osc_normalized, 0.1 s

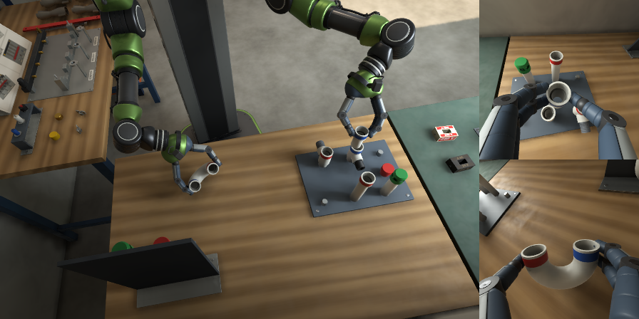R 474 -162 55, 60 37 -71, 32 -92 -21, 97, tips 0 -56 145, 12 59 146, -12 58 147. L 583 259 167, 68 -32 -66, -43 -90 -1, 26, tips 0 21 145, 12 -22 146, -12 -22 146. Base. Camera 890 -160 810, -48 13 -87, 38 92 -7

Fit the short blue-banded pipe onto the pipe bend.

[0.025, 0.073, 0.009, 0.028, -0.097, 0.048, -0.30, 0.000, 0.000, 0.000, 0.000, 0.000, 0.000, 0.000, 0.000, 0.000, -0.018, -0.145, 0.000, 0.002, 0.004, -0.053, 0.82, 0.000, 0.000, 0.000, 0.000, 0.000, 0.000, 0.000, 0.000, 0.000, 0.000, 0.000, 0.000]
